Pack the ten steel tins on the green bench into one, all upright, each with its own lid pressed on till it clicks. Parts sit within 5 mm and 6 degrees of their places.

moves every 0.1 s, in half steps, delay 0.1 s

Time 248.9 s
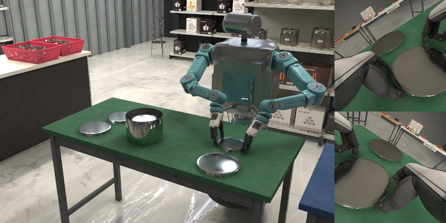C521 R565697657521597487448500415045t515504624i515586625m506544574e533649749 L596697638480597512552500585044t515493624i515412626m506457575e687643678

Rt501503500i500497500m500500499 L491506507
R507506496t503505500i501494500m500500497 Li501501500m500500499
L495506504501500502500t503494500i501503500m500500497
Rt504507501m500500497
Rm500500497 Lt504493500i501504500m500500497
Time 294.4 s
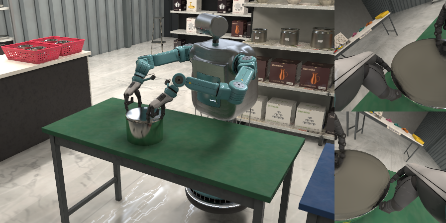C521 R455665691514598483421501438041t510508624i513586626m506544568e467627787 L485665654486597517578500562040t511491624i514415626m506456569e583633656

R501494502t504489500i502511499 L501496502t504512500i501489500
R499482502t504490500i501509499 L502482499t504510499i501491499
R495466505t503494500i500504500 L505466495t503507499i500497499
R495468505t501499500i500501500 L503468495t501502500
R499486502i500499500 Lt500499500i500501500
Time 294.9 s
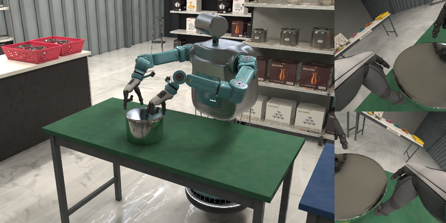C521 R455660692514598483421500438062t515494624i515599625m506544574e467625788 L485660653485597518579500562061t516506624i515402625m506456574e583631655

Rt500502500i500499500 L500498500
Rt500501500
Rt500501500i500498500 Lt499498500i500503500
R503504497t500505500i500494500 L497504503t499494500i500506500
R508508492498500501500t500505500 L494508508499500498500t500494500i500506500
R511512489t500505500i500495500 L491512513t500497500
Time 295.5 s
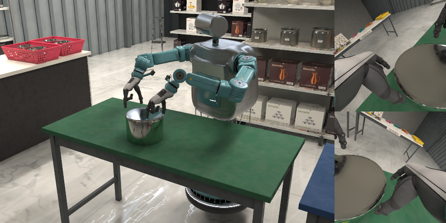C521 R455659691514598483421500438056t515498624i515595625m506544574e467625788 L485659653486597518579500562055t515502624i515406625m506456574e583631655

R513512486t500503500i500496500 L491510513t500498500
R513512486t500501500i500499500 L491512513
R513512486t500501500 L493512512
R508518492 L494518510
R503528497 L497528505
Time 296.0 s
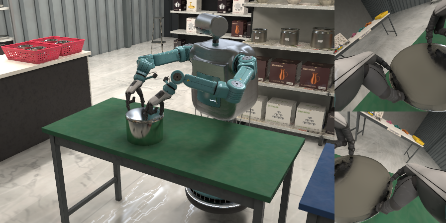C521 R458663688514597482421500438049t516502624i515590625m506544574e469626785 L483662657487598518579500562049t515497624i515409625m506456574e580632656

R502530499 L499530502
hold
hold
L500528500t502499501
R499516498e499500502 L500516500
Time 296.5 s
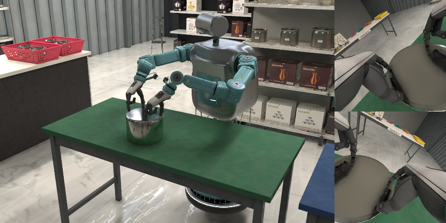C521 R459663688515597482422500438049t515503624i515590625m506544574e469627784 L483663657486597518579500562049t514497624i515409625m506456574e580632657

R499500498e497492503 L499500498t503499501
R492480508e493486510 L506480490
R483458521 L516460477
R484458523 L519458478t500501500
R493482512
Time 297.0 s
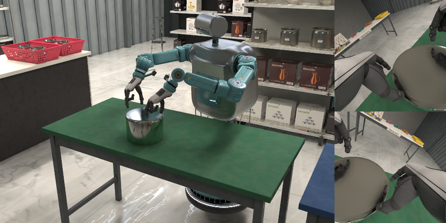C521 R456658690514597482421500438049t515503624i515590625m506544574e468624786 L485658654487598518579500562048t516496625i515409625m506456574e581630656

Lt499501499
L499502498
Rt500499500 Lt499501500i500499501
R500490516t500494500i500506500 L512490505t500507500i500493500
R501478539t500488500i500511500 L525480510t500511500i500492500e524488489
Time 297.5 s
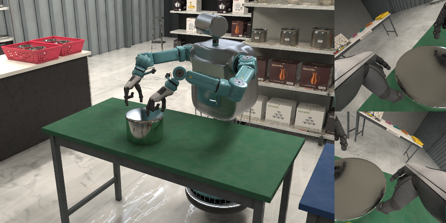C521 R456657691514597482422500438049t515503624i515591625m506544574e467623788 L486657654487597518579500562050t515498624i515408626m506456574e582629655

R500466560t500486499i500513499 L539468512499500502500t500513499i500489499
R501462572i500509498 L547462514i500491498
R502460576i500504499 L548458516
R501460577 L548458516
R500464568 L544464515
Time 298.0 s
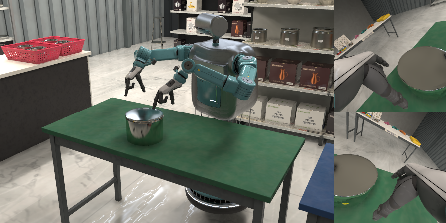C521 R456647708513597482421499438071t515488623i515605624m506544574e462621802 L497647657485597517579501562071t515512623i515395624m506456574e590626652

R501470558e493480550 L537470513
R502480537502500499500 L522482506
L511492501
hold
R498502499
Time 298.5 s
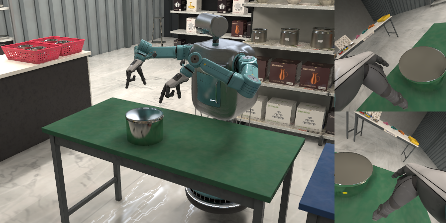C521 R457642719513597482421499438072t515488623i515606624m506544574e460617813 L503642659485597517579501562071t515512623i515394623m506456574e596624651

hold
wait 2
L498502501
hold
L498500501
hold
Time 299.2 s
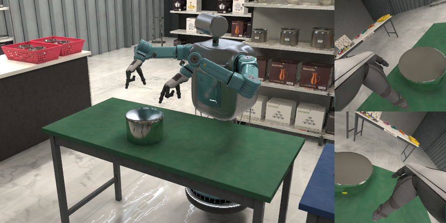C521 R456642719514597482421500438072t515488623i515606624m506544574e460617812 L503642659486597517579501562071t515512623i515394623m506456574e596624651

hold
hold
hold
hold
hold
